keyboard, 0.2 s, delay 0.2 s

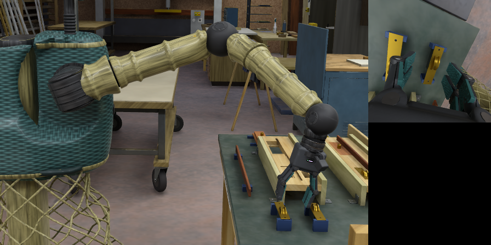R 315 533 1319, -26 97 1, -97 -26 2, 68. Base. Camera 619, 0 24 97, 100 -2 0

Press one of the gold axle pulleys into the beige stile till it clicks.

> a6 f1 w1 l2 x28
